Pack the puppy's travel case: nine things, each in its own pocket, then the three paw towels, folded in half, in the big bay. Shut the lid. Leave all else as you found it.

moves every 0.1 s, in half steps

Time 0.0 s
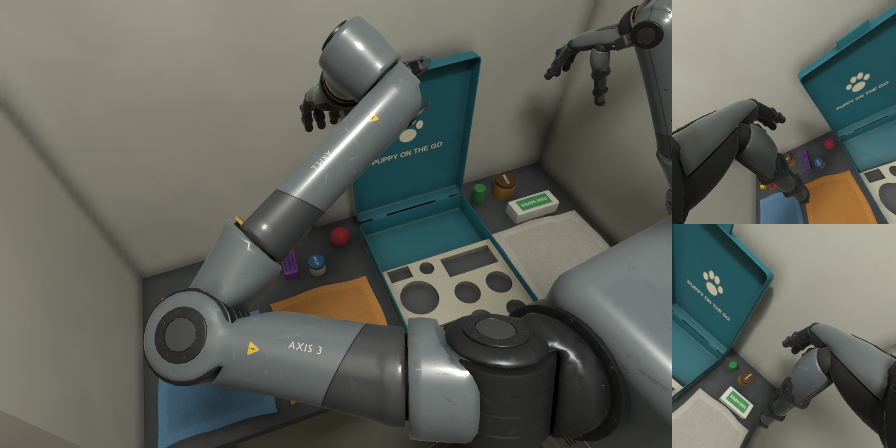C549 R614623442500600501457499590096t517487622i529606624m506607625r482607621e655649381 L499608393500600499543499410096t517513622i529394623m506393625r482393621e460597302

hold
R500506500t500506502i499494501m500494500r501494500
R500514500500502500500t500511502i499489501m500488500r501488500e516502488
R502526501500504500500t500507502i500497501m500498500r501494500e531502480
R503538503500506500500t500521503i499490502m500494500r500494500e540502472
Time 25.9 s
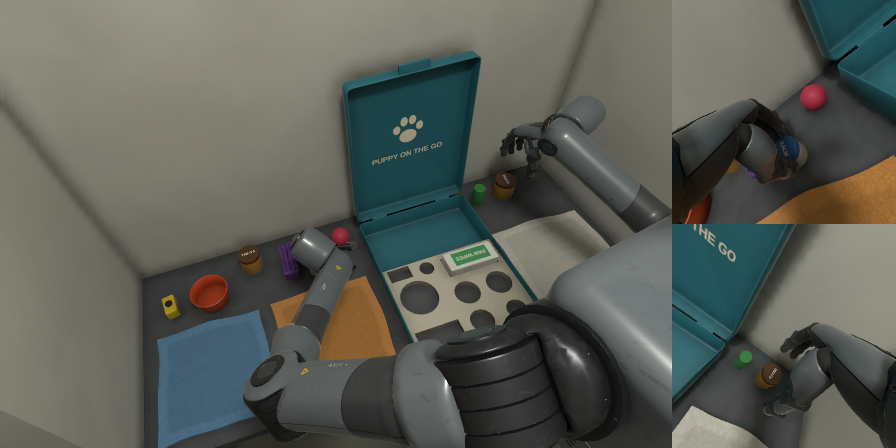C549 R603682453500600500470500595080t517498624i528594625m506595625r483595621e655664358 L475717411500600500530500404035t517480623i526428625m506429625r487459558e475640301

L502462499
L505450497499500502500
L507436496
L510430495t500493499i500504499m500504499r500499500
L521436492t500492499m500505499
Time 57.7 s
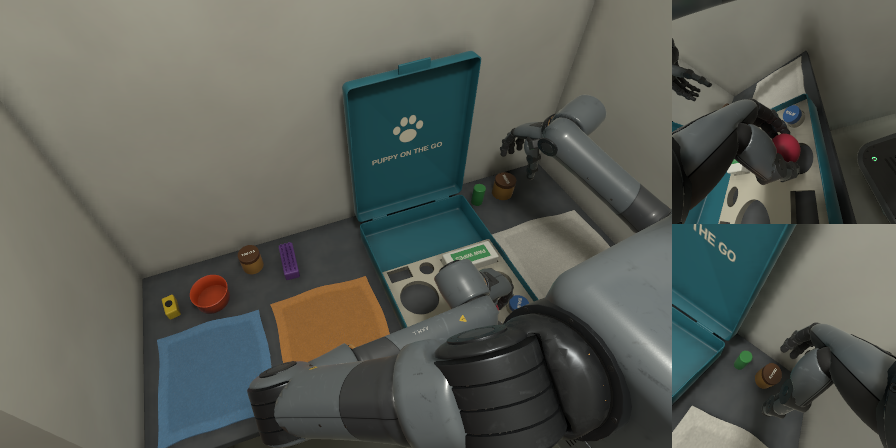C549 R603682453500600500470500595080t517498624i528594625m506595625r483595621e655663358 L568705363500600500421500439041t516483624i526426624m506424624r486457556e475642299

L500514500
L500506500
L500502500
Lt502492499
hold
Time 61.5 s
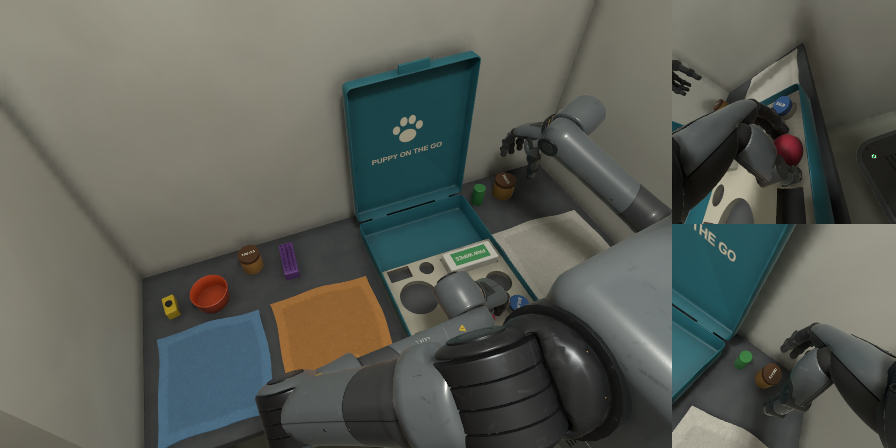C549 R603682453500600500470500595080t517498624i528594625m506595625r483595621e655663358 L568714363500600500421500439056t517490624i527417624m506417624r487459564e477645298

hold
hold
L500488500
L500476500
L500462500
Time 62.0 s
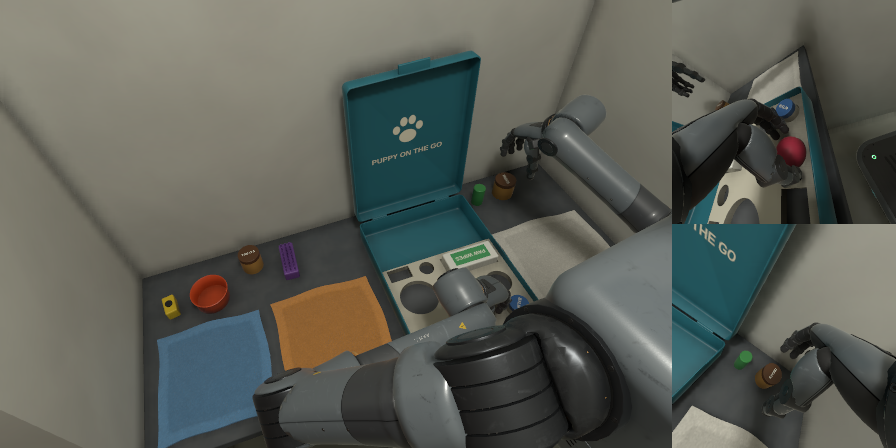C549 R603682453500600500470500595080t517498624i528594625m506595625r483595621e655663358 L568711363500600500421500439056t517490624i527417624m506417624r487459566e477644298

L500450500
L496442501
L491440503499498498500t500502500i500498500m500498500
L479448508499488498500
L465462512500478500500i500498500
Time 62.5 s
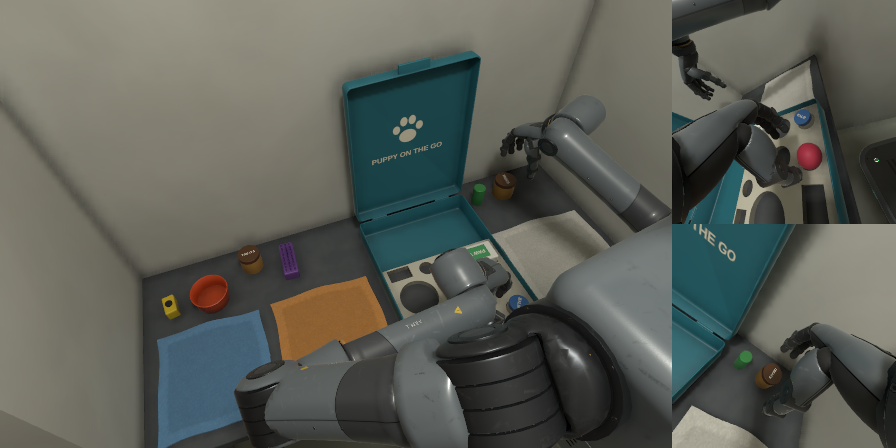C549 R603682453499600500470500595080t517498624i528594625m506595625r483595621e655663358 L564695364501600500425501434059t517491624i527416624m506416624r487459566e472638298

L454478515500472500500
L444488519500468500500
L442494520499466502500
L442496520499466502500
L441496522500466500500
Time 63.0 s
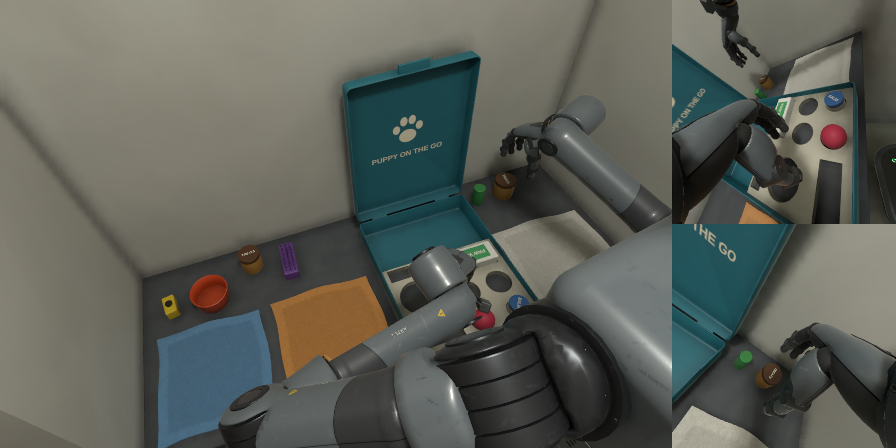C549 R603682453499600500470500595080t517498624i528594625m506595625r483595621e655663358 L549692369501600500448500414059t517491624i527415624m506416624r487459566e470636289

L439496522500468500500
L440494520500468500500e494488479
L440494520501466502500e495490482
L442496520499466502500
L441494522500466500500
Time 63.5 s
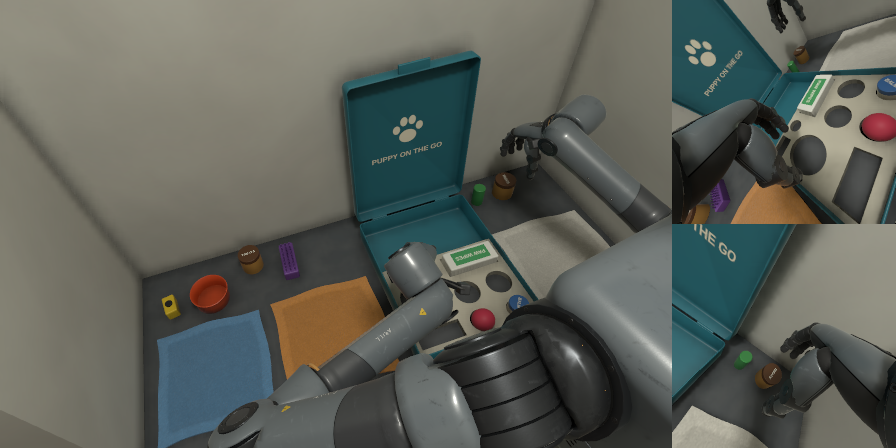C549 R603682453499600500470500595080t517498624i528594625m506595625r483595621e655663358 L533691375501600499478500403059t517491624i527415624m506416624r487459566e468633283

L442494520500466500500
L442496520500468500500
L442496520499468502500
L442494520501466502500
L442494520502466501500
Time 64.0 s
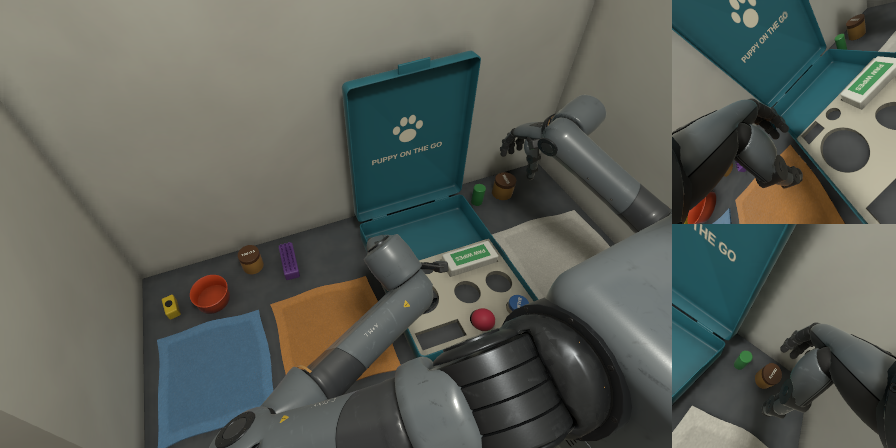C549 R603682453500600500470500595080t517498624i528594625m506595625r483595621e655663358 L517690381500600500510500400059t517491624i527415624m506416624r487459566e469633281

L442494520500466500500
L442494520500468500500
L444494521500468500500
L442494520499466502500
L441494522499466502500e499502516
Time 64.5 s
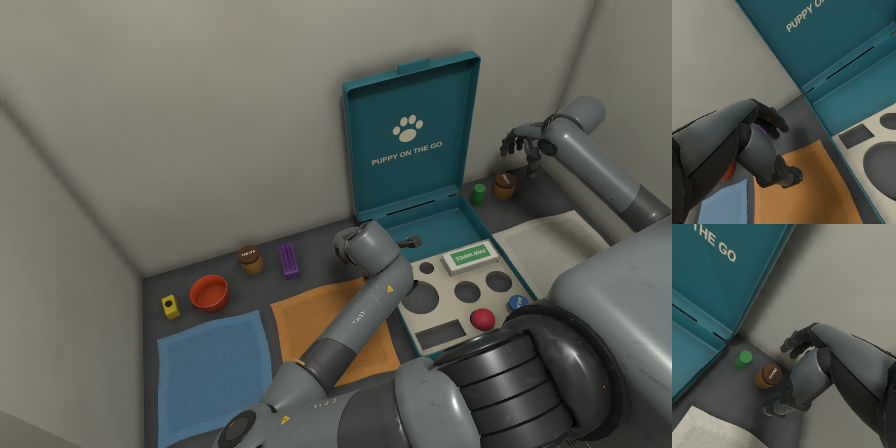C549 R603682453500600500470500595080t517498624i528594625m506595625r483595621e655663358 L500688387501600500541499409059t517491624i527415624m506416624r487459566e469635282

L444496521500466500500e501502519
L446496521500466500500
L450498521500468500500
L456500520499468502500
L463500520499466502500
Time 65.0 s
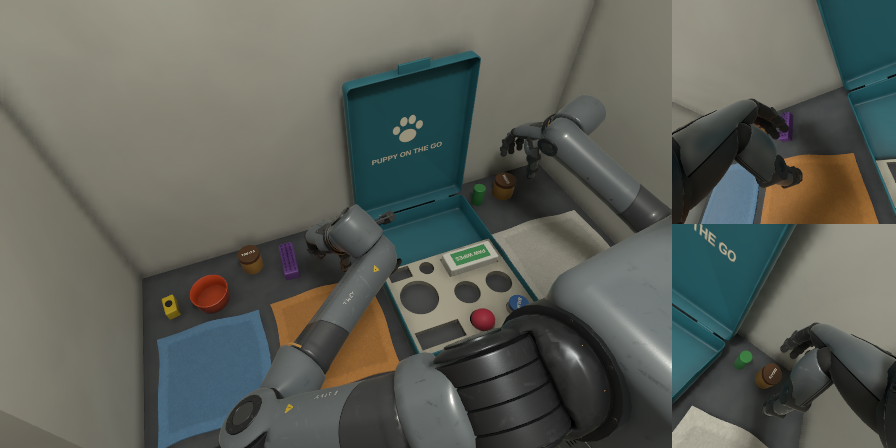C549 R603682453500600500470500595080t517498624i528594625m506595625r483595621e655663358 L487687393501600499567499426059t517491624i527415624m506416624r487459566e470637288

L467502519500466500500
L469504520502466501500
L469506520500466500500
L469506520500468500500
L469504520499468502500
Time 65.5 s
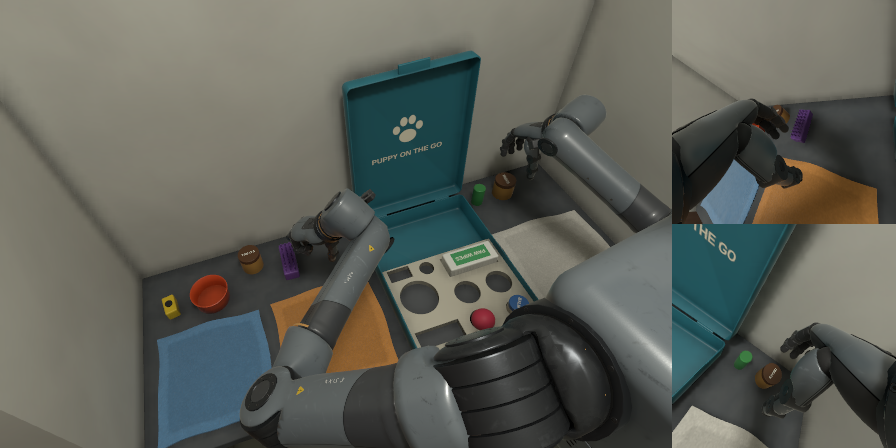C549 R603682453500600500470500595080t517498624i528594625m506595625r483595621e655663358 L478689398501600500587499451059t517491624i527415624m506416624r487459566e474641296

L470506518499466502500e513506539
L471506521500466500500e513502539
L471506521500468500500
L470506518500468500500
L470506518500466500500
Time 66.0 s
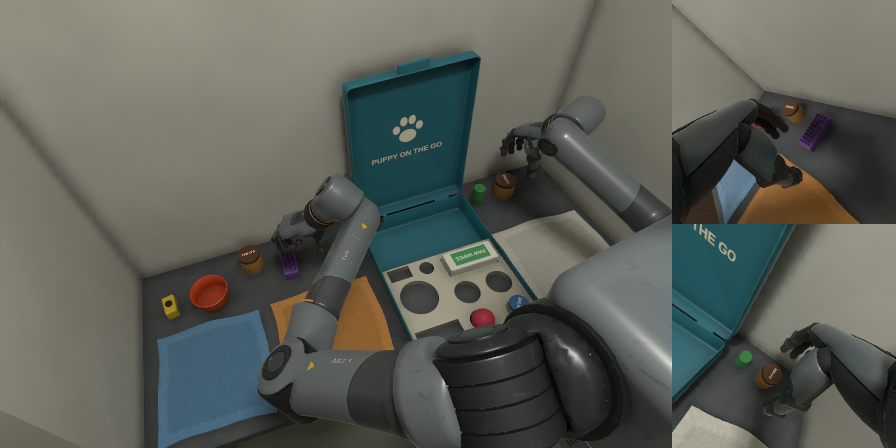C549 R603682453500600500470500595080t517498624i528594625m506595625r483595621e655663357 L469690404501600500598499481059t517491624i527415624m506416624r487459566e478643307

L471506521500466500500
L470506522499466502500
L469506520499466502500
L471506519500468500500
L471508519500468500500
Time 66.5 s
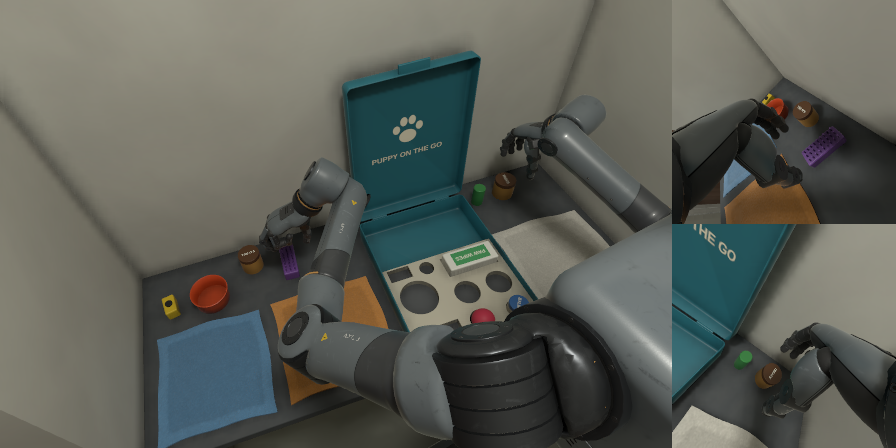C549 R603682453500600500470500595080t517498624i528594625m506595625r483595621e655663357 L461692410501600500599499513059t517491624i527415624m506416624r487459566e485642320

L476520518500474500500
L483534516500482500500
L490544512
L496546507
L499538504
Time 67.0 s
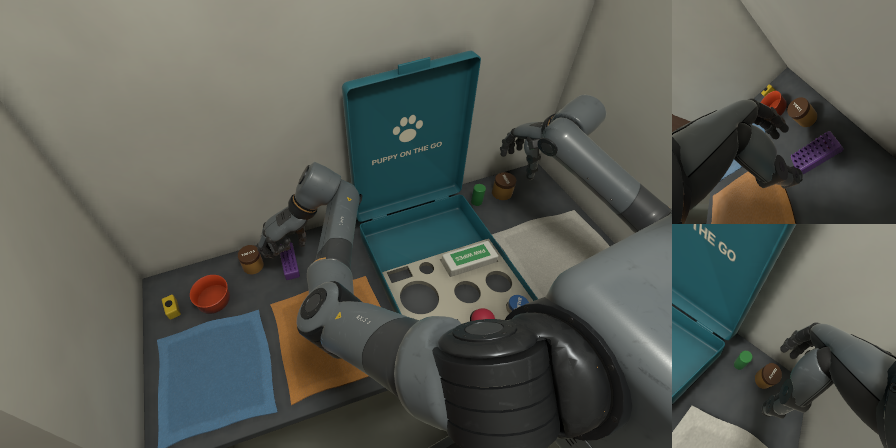C549 R603682453500600500470500595080t517498624i528594625m506595625r483595621e655663357 L457702413501600499597499524059t517491624i527415624m506416624r487459566e491641329

L499528504
L499514502
hold
hold
hold
L498506501
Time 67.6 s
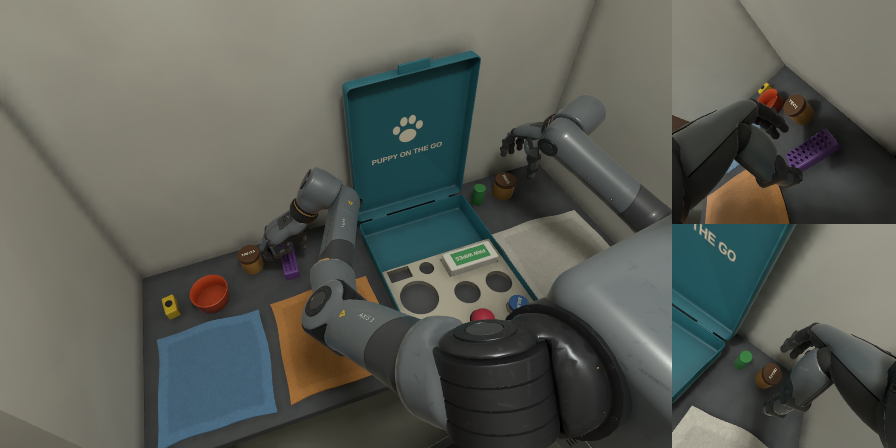C549 R603682453500600500470500595080t517498624i528594625m506595625r483595621e655663357 L457704414501600500597499524059t517491624i527415624m506416624r487459566e493641330

L497510503
L498516508
L495520511
L493522510
L493524510
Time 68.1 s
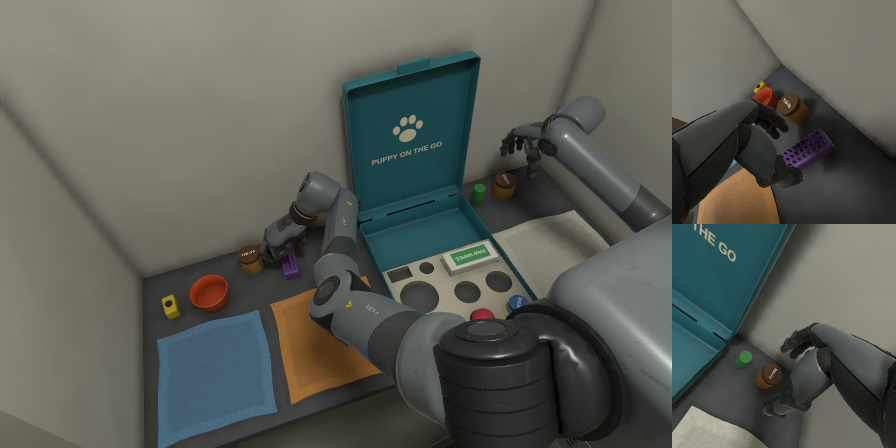C549 R603682453500600500470500595080t517498624i528594625m506595625r483595621e655663357 L456709416501600500597499524059t517491624i527415624m506416624r487459566e496640334

L493526508501500502500
L496528505
L499528502
L499528502
L502528501e527494521
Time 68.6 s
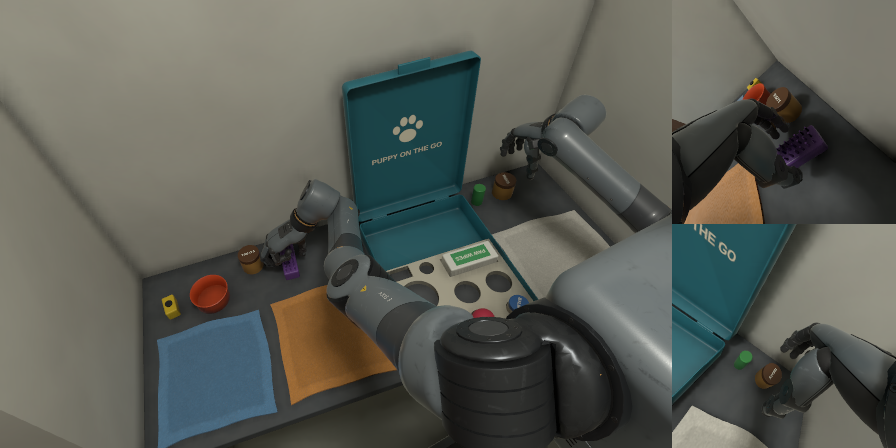C549 R603682453500600500470500595080t517498624i528594625m506595625r483595621e655663357 L455716417500600500597500524059t517491624i527415624m506416624r487459566e504639340

L504526501500502500500e529492521
L504522499e531492522
L500512500500500500500e529488521
L498504499e517492513
Le507498504
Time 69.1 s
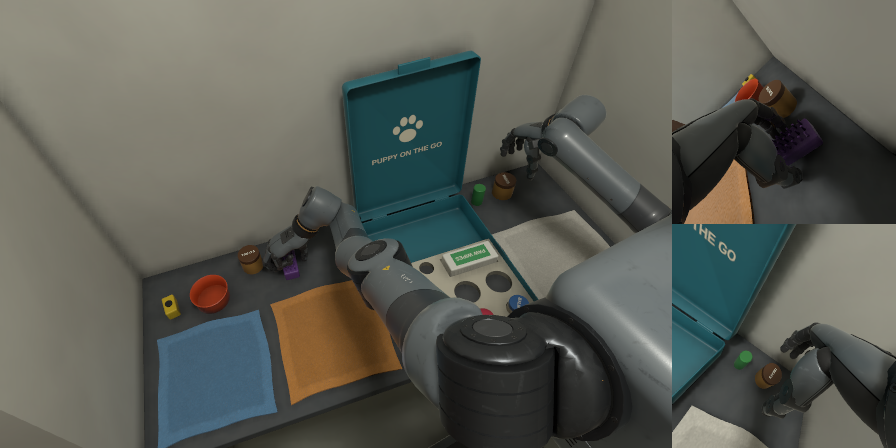C549 R603682453500600500470500595080t517498624i528594625m506595625r483595621e655663358 L455721417500600500597500523060t517491624i527415624m506416624r487459566e511636345

hold
hold
Lt500497500i500503500m500502500
Lt500494500i499505500m500505500
Li499505500
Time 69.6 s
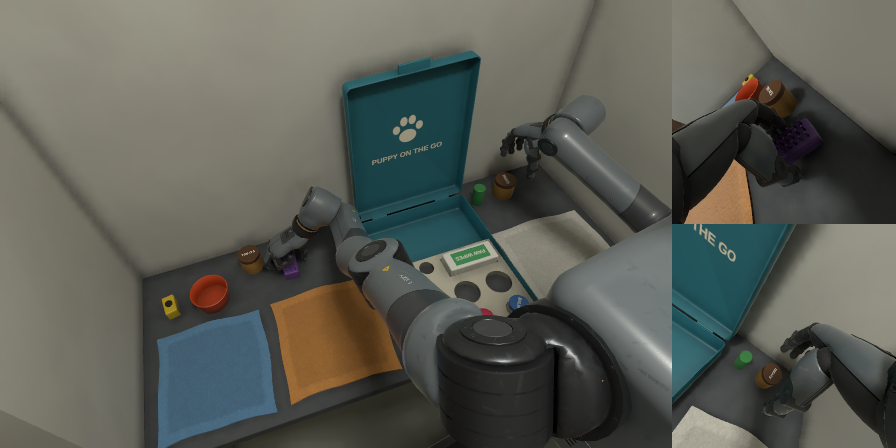C549 R603682453500600500470500595080t517498624i528594625m506595625r483595621e655663358 L455721417500600500597500523053t517488624i527419624m506419624r487459566e511637345

Lt500495500i500505500m500505500
Lt500496500i500505500m500505500
Lt500496500i500505500
Lt500496500i500505500m500504500
Lt500496500i500504500m500504500
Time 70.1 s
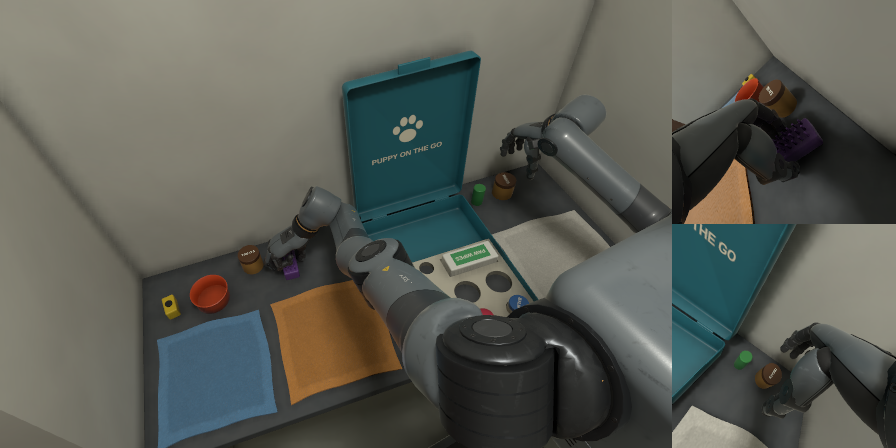C549 R603682453500600500470500595080t517498624i528594625m506595625r483595621e655663358 L455721417500600500597500523040t517482624i526426624m506425624r487459566e511637345

Lt500496500i500504500m500504500
Lt500496500i500499500m500504500
Lt500501500m500504500
Lt500498500i500501500m500501500
Lt500494499i500504500m500502500r500500499
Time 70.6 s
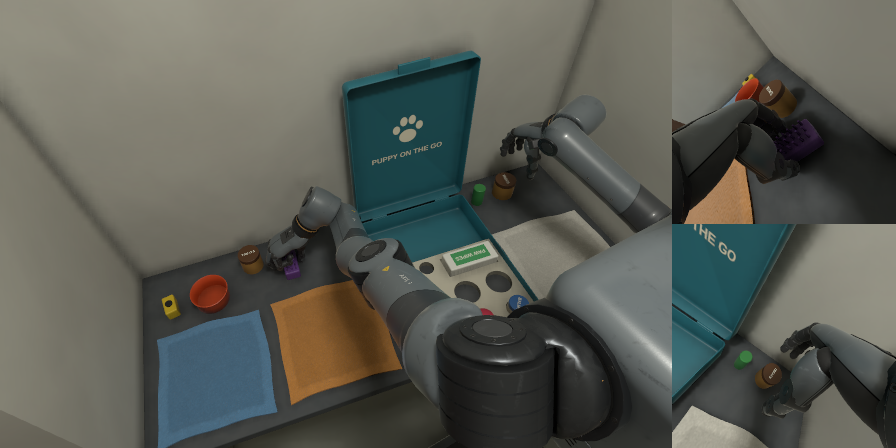C549 R603682453500600500470500595080t517498624i528594625m506595625r483595621e655663358 L455721417500600500597500523037t517481624i526427625m506428625r487459566e511637345

Lt500489498i499506499m500503499r500500497
Lt500489498
Lt501489498i500506499m500506498r500500497
Lr500500497
hold
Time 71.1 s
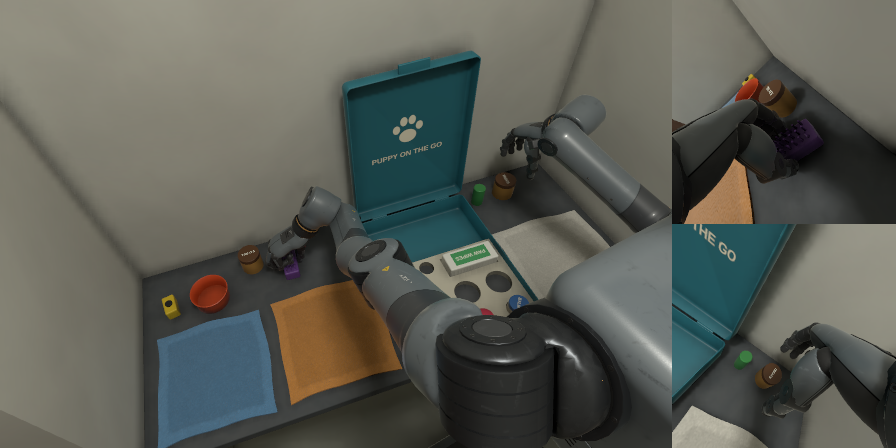C549 R603682453500600500470500595080t517498624i528594625m506595625r483595621e655663358 L455721417500600500597500523034t517479623i526429624m506428624r487459562e511637345

Lr500500497
hold
Lr500500497
L502502499
L509500497499502498500e480512484
L505480497499500498500r500499498e458524465
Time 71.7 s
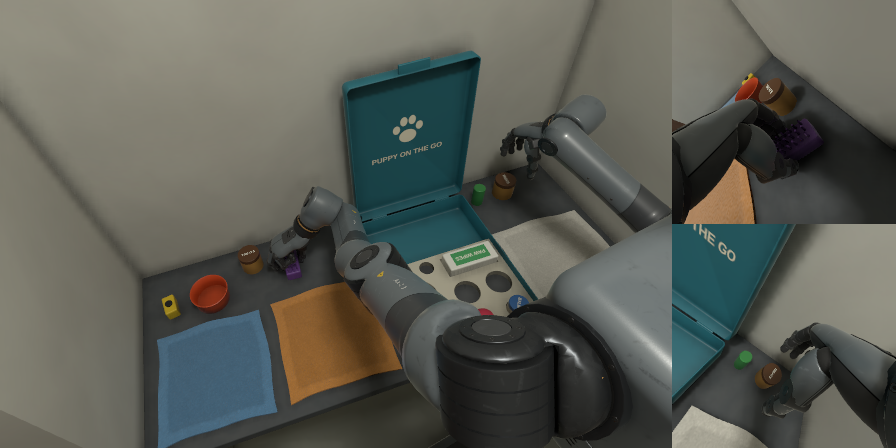C549 R603682453499600500470500595080t517498624i528594625m506595625r483595621e655663358 L456721417501600499597499523034t517479623i526429625m506429624r487459558e509638343

L495456496502498501500e449526455
L493442496e449520455
L502434492
L507428490
L513432485500504500500
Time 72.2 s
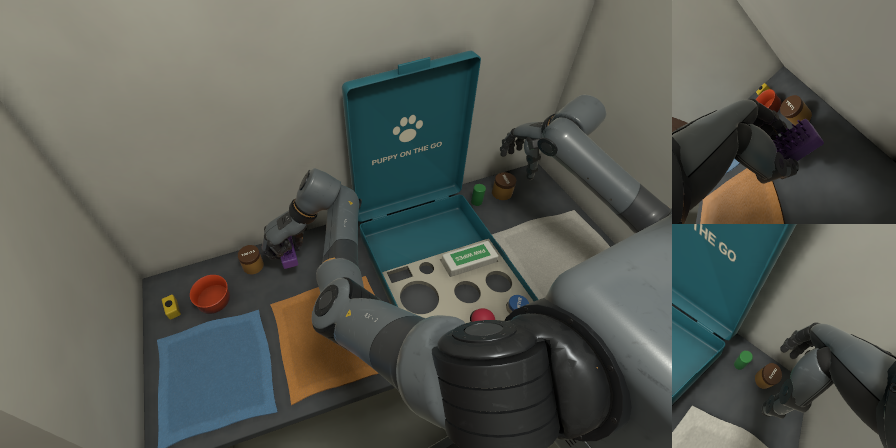C549 R603682453499600500470500595080t517498624i528594625m506595625r483595621e655663358 L457704415500600501597500523034t517479623i526429625m506429624r487458556e496643331

L522446482500510500500
L532466476498520499500
L540484472498530499500
L547494468500534500500
L550496467500532500500
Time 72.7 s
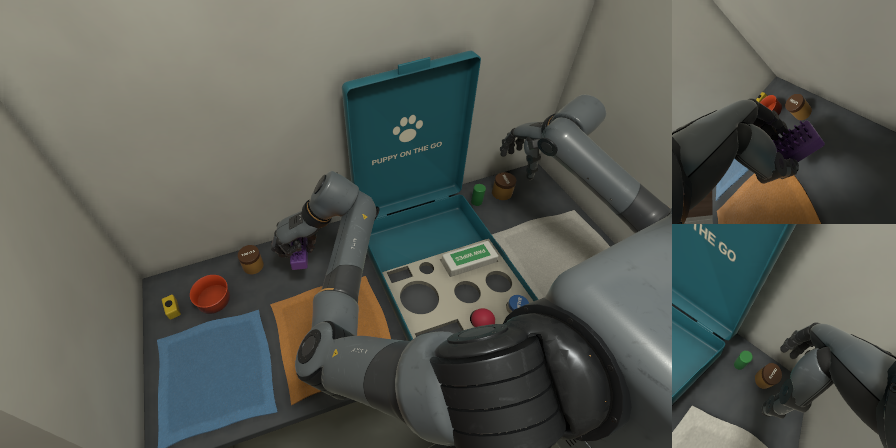C549 R603682453500600500470500595080t517498624i528594625m506595625r483595621e655663358 L467697407500600500600500499034t517479623i526429625m506429624r487458556e490649316

L548498466500532500500e479512444
L547498468500532500500
L547498468498532499500
L549498469498534499500
L549498469500534500500
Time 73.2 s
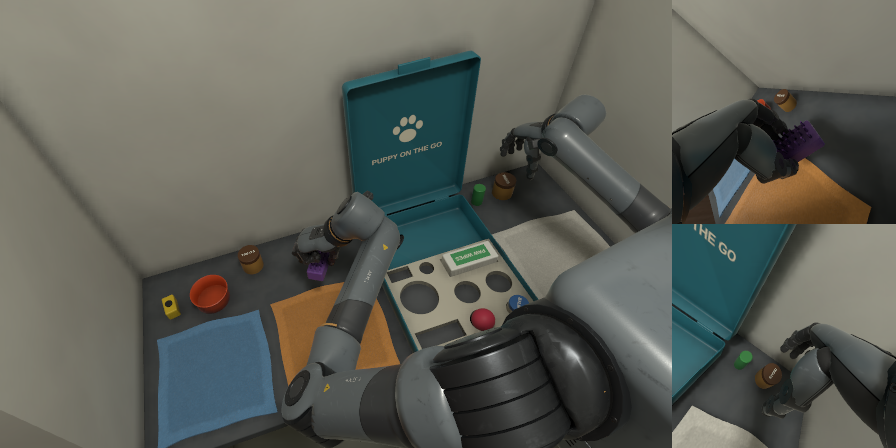C549 R603682453500600500470500595080t517498624i528594625m506595625r483595621e655663358 L481697398499600500595500468034t517479623i526429625m506429624r487458556e485652302

L547498468501532498500
L548498466501532498500
L550498467500532500500e483492457
L550498465500532500500
L555498464498532499500
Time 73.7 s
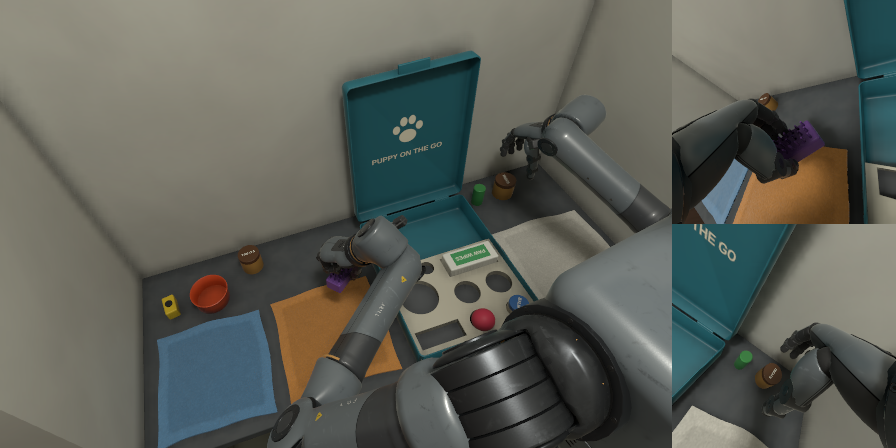C549 R603682453500600500470500595080t517498624i528594625m506595625r483595621e655664358 L495697388500600500581500441034t517479623i526429625m506429624r487458556e482651289

L560500460498530499500
L565500457500528500500
L570500454500526500500e496494465
L571500452500526500500
L571500452501526498500
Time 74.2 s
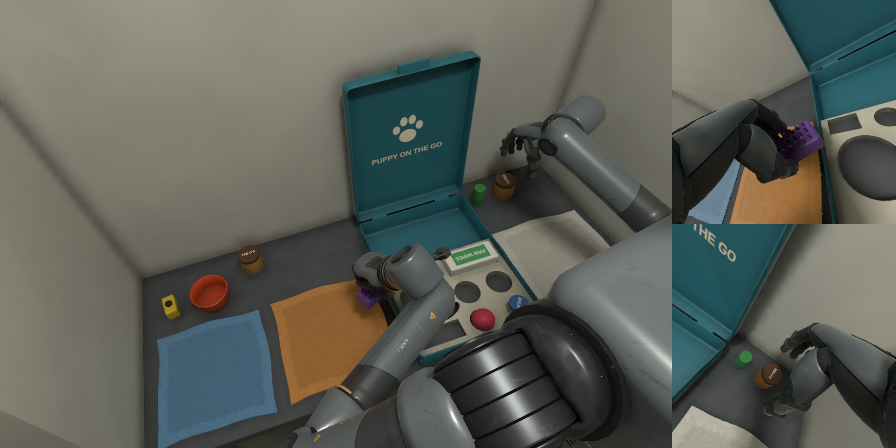C549 R603682453500600500470500595080t517498624i528594625m506595625r483595621e655663358 L513697376500600501563501422034t517479623i526429625m506429624r487458556e481650279

L570500454498528499500
L570500454498528499500
L572500455500526500500e499496481
L571500452500526500500
L568502454498526499500
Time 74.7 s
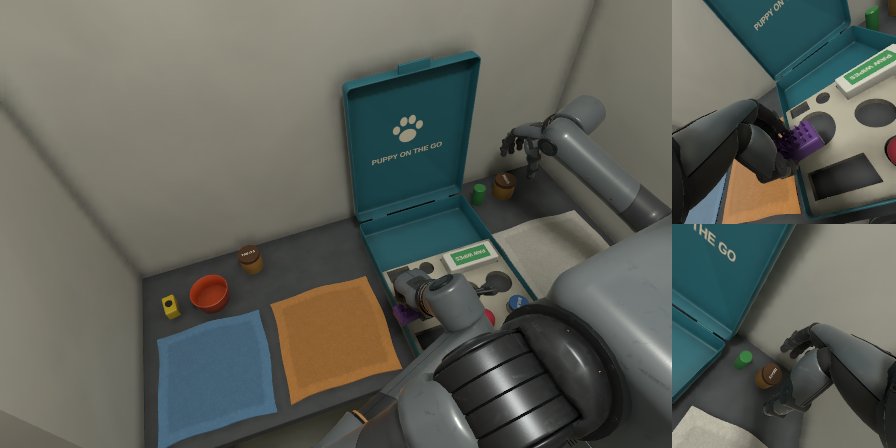C549 R603682453500600500470500595080t517498624i528594625m506595625r483595621e655663358 L533697363499600500541500409034t517479623i526429625m506429624r487458556e482649272

L565506457499526498500
L556510465501524498500
L534522477500514500500
L516534488
L506536495e502504501
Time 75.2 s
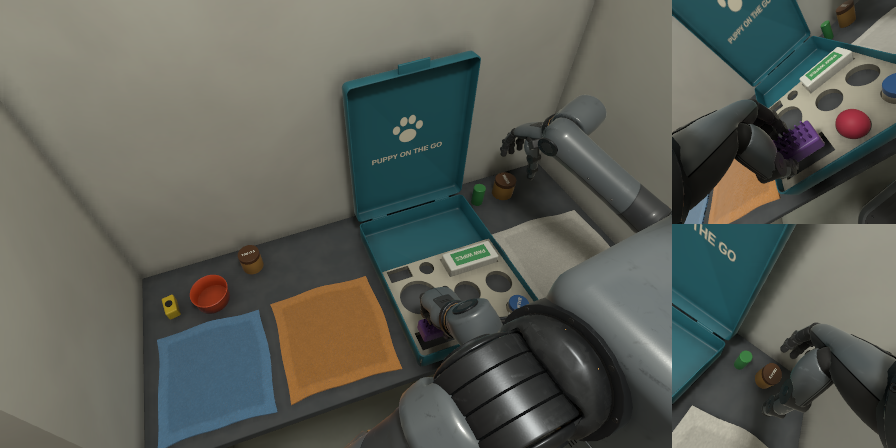C549 R603682453500600500470500595080t517498624i528594625m506595625r483595621e655663357 L543701356500600500528500404034t517479623i526429625m506429624r487458556e484651269

L500528500
L498514501
hold
hold
L500500500
L500502500501500498500
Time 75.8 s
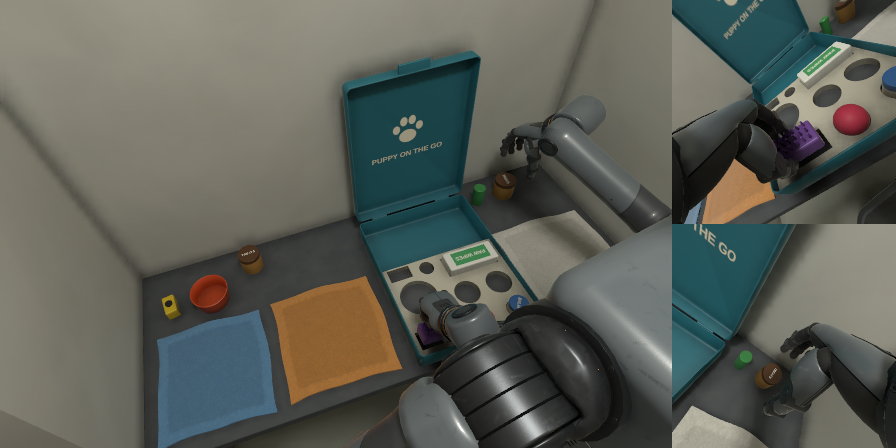C549 R603682453499600500470500595080t517498624i528594625m506595625r483595621e655664358 L543705356500600500528500404034t517479623i526429625m506429624r487458556e484651269

L500506500
L499508502499502496500
L501508502
L499508502501500496500
L501508502
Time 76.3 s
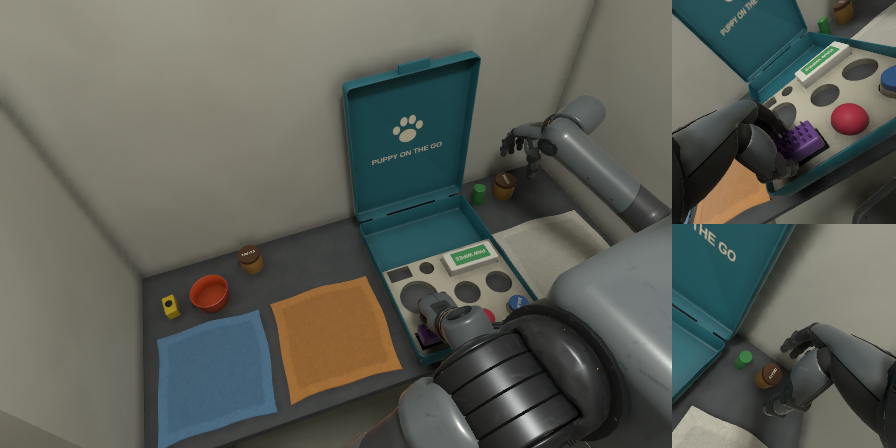C549 R603682453500600500470500595080t517498624i528594625m506595625r483595621e655664358 L543708356504600500527499404034t517479623i526429625m506429624r487458556e484650269

L499508502501500496500
L500510500
L500510500
L502510501
L500510500
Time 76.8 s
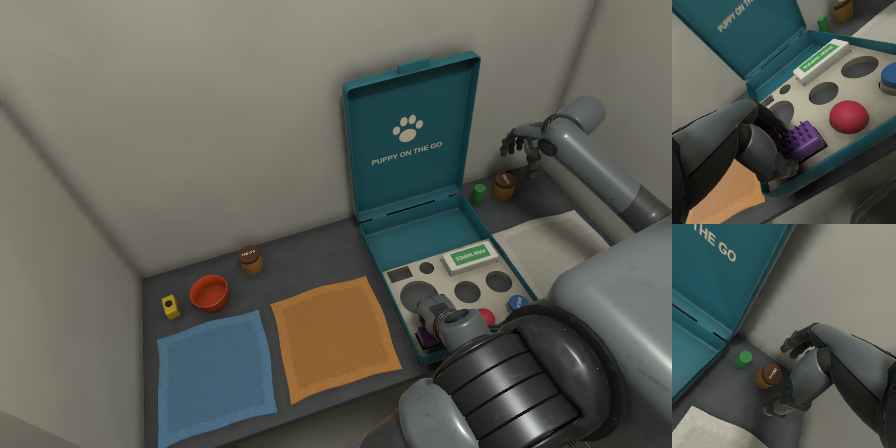C549 R603682453500600500470500595080t517498624i528594625m506595625r483595621e655664358 L543710357505600501527499404034t517479623i526429625m506429624r487458556e484650268

L501510498
L500510500
L500510500
L500510500
L501510498
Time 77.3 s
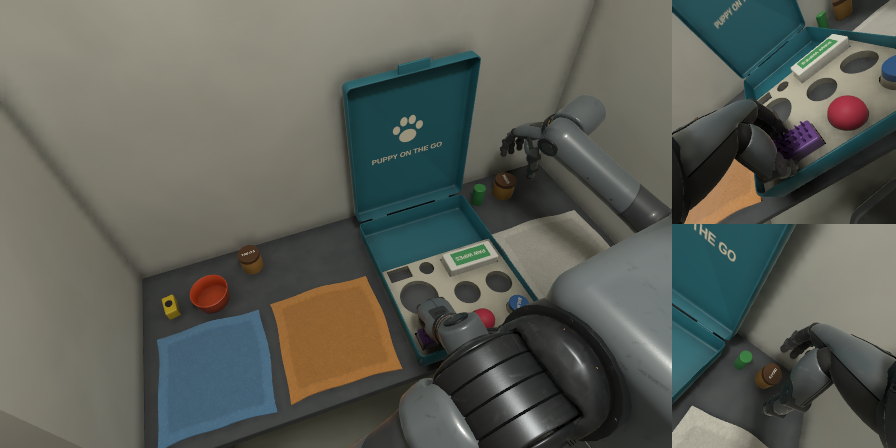C549 R603682453500600500470500595080t517498624i528594625m506595625r483595621e655664358 L543713357505600501527499404034t517479623i526429625m506429624r487458556e485651268

L501510498
L500500500
hold
hold
hold
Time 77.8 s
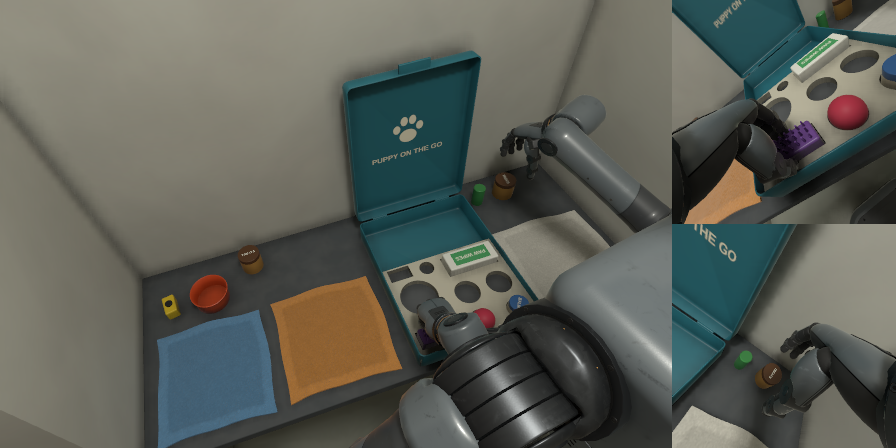C549 R603682453500600500470500595080t517498624i528594625m506595625r483595621e655664358 L543713357505600501527499404033t517479623i526429625m506429624r487458556e485651268

hold
hold
hold
hold
Lt502490498m500505499r500499500
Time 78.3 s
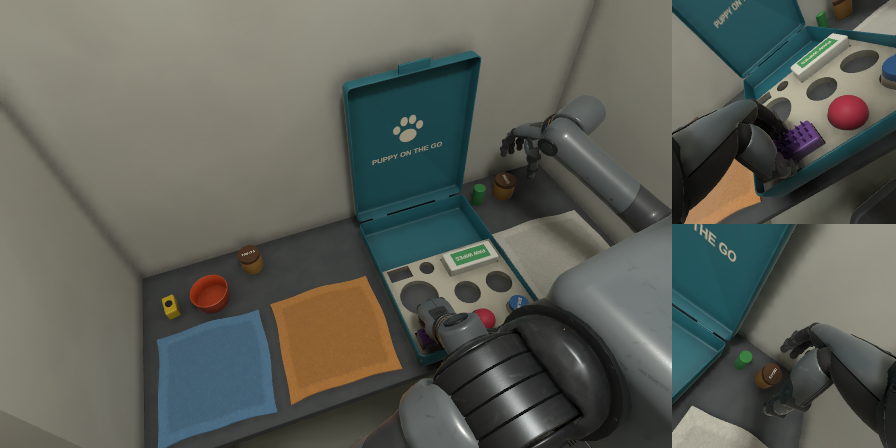C549 R603682453500600500470500595080t517498624i528594625m506595625r483595621e655664358 L543713357505600501527499404033t517479623i526429625m506429624r487458556e485651268

L500498500t501495500i500503500m500502500
L500498500502500501500t499500500i500499500m500499500r500501500
L500498500t499501500r500501500
Lt500501500i500498500m500498500
Lt500502500i500498500m500498500
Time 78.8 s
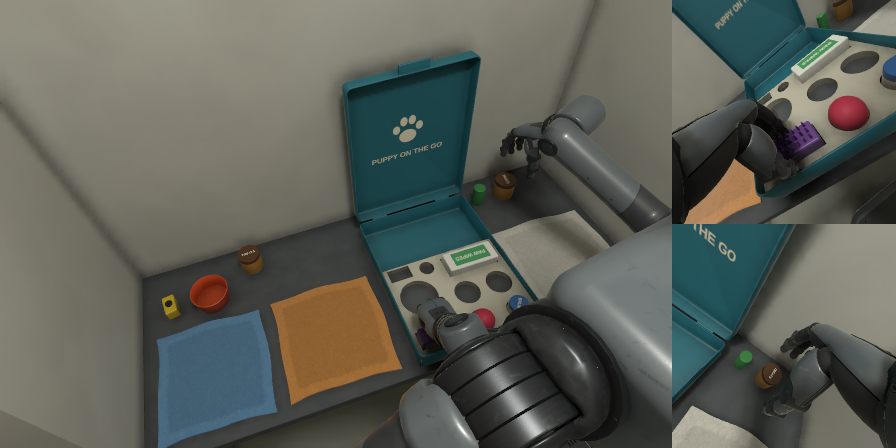C549 R603682453500600500470500595080t517498624i528594625m506595625r483595621e655664358 L543713357505600502527500404037t517480624i526427625m506427624r487459556e485651268

Lt500503500i500497500m500497500
Lt500504500
Lt500504500m500499500
Lt500504500
Lt500504500
Lt500504500
hold
Lt500504500
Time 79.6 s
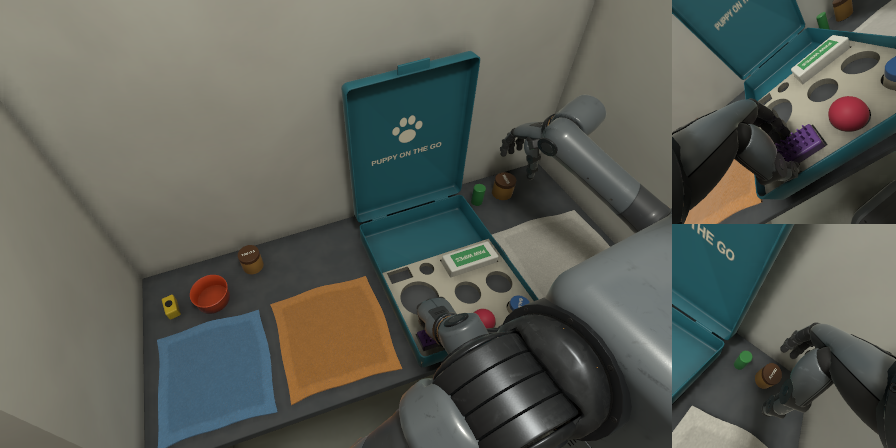C549 R603682453500600500470500595080t517498624i528594625m506595625r483595621e655664358 L543713357505600502527500404042t517483623i526424625m506424624r487459556e485651268

L500498500
L500488500
L500476500t499503500
L498464501t499500500r500500501
L495452503499500502500t500498500r500501505
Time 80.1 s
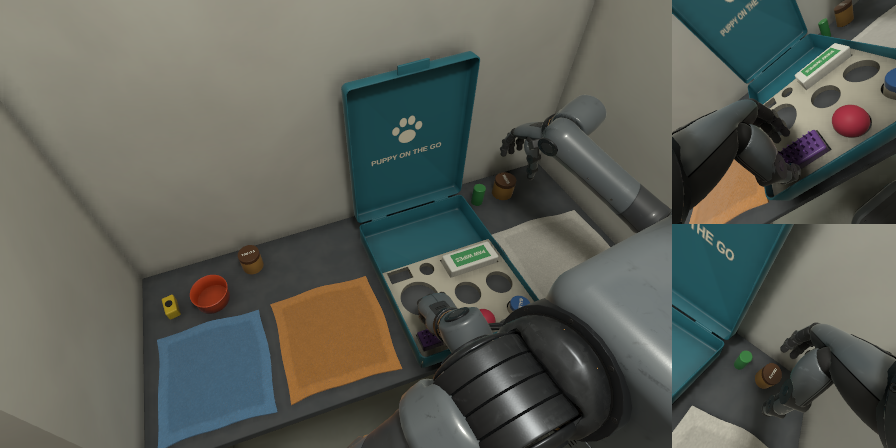C549 R603682453500600500470500595080t517498624i528594625m506595625r483595621e655664358 L543707357505600502527500404045t517486623i526424625m506424624r487459557e484650268

L488440505499498504500r500501507
L479432506498496506500t500501500i500496500m500496500r500501507e485490514
L464438508496494507500t500503500i500495500m500495500r500500505e477482514
L447450509498492506500r500500503e474472503
L433468507499490502500r500500502e470460487
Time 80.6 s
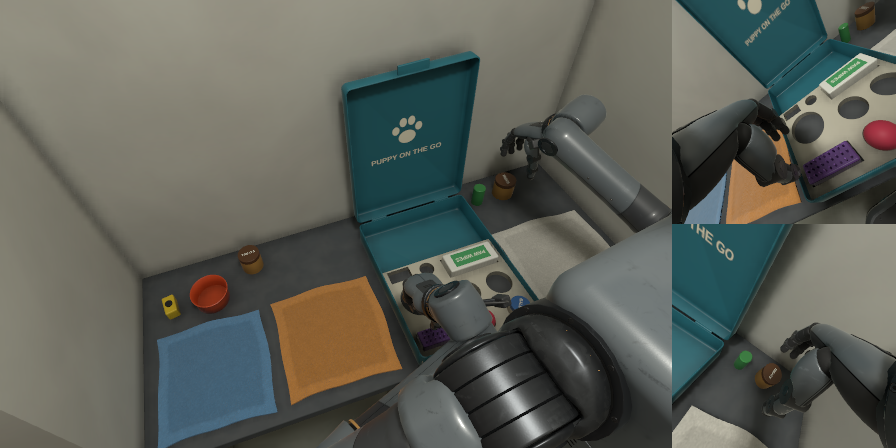C549 R603682453499600500470500595080t517498624i528594625m506595625r483595621e655664358 L533691359500600500532500405051t517487623i527419625m506420624r487460566e479646269

L421482506500490500500e467448478
L415486506499490502500
L414486508499490502500
L414488508500488500500
L414488508502488501500
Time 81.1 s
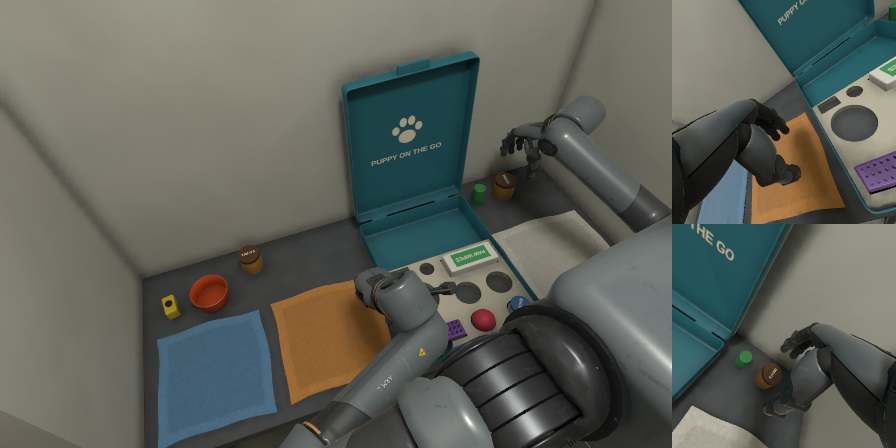C549 R603682453499600500470500595080t517498624i528594625m506595625r483595621e655664358 L510688361500600500542499409051t517487623i527419625m506419624r487460566e471631263

L417488506502490501500e479438481
L417488506500490500500e481438488
L414488508500488500500e484442491
L414488508499488502500
L417488506499490502500
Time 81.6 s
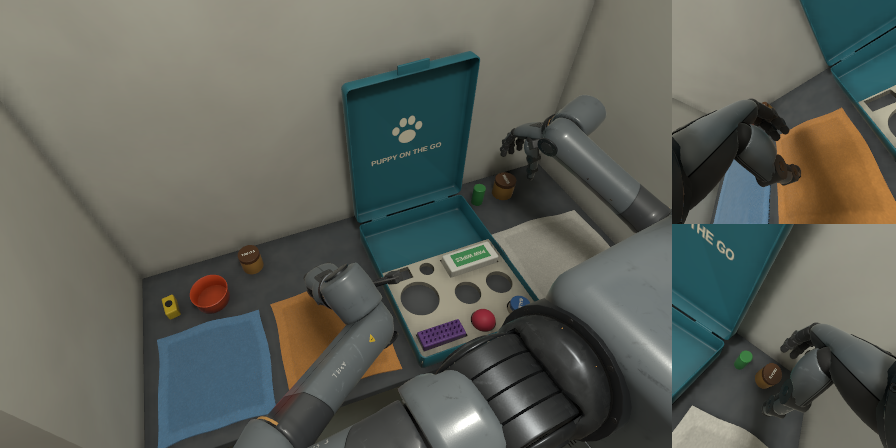C549 R603682453500600500470500595080t517498624i528594625m506595625r483595621e655664358 L486685362500600499551500414052t517487623i527419625m506419624r487460566e466615259

L417486506502490501500
L415488506502488501500
L414488508500488500500
L414488508500490500500
L416486508499490502500
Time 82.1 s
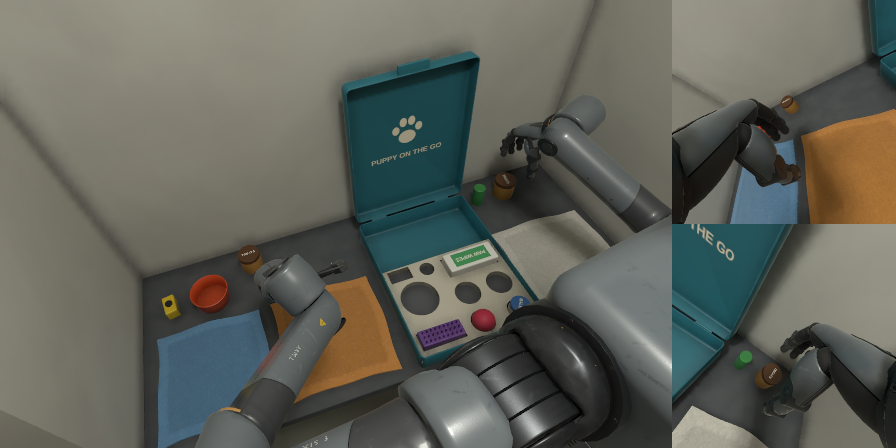C549 R603682453499600500470500595080t517498624i528594625m506595625r483595621e655664358 L463682364500600500560499420052t517487623i527419625m506419624r487460566e465605259

L419488507499488502500
L424488504502490501500
L436490504502492501500
L446492505500492500500
L459494504500494500500
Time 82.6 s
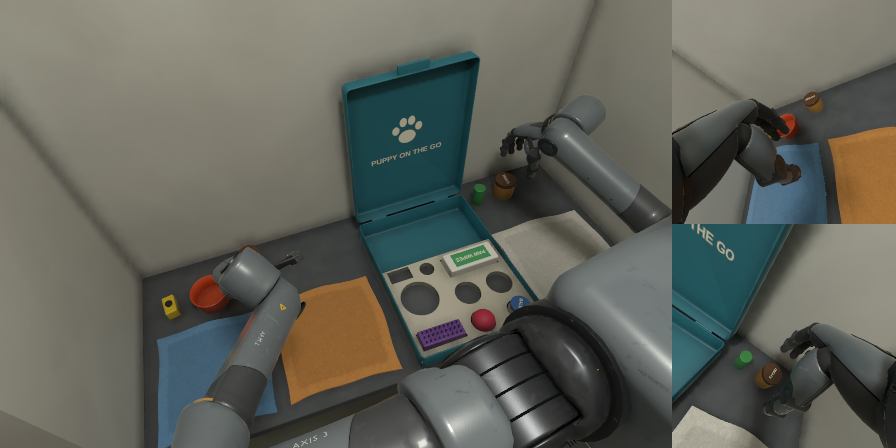C549 R603682453500600500470500595080t517498624i528594625m506595625r483595621e655664358 L444679366500600500567500425052t517487623i527419625m506419624r487460566e464602260

L472496502499496502500
L487498500
hold
hold
Ri500501500 L500500500
Rt500498500i500504500m500502500r501493500
